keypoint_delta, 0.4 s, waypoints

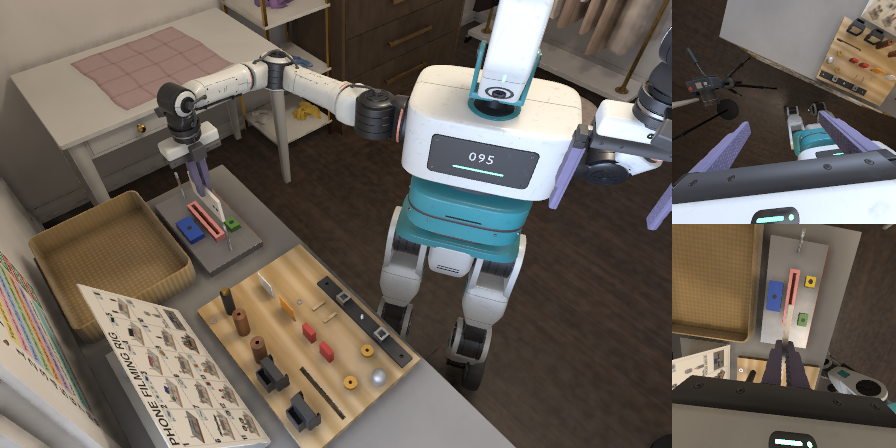R -339 819 853, 1 100 0, 76 0 65, 8. L 398 517 490, 0 100 0, -95 0 32, 128. Base. Camera 1052, -1 75 67, 100 1 0

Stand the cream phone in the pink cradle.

R461524555503499504496499498 L500500500 B500500500
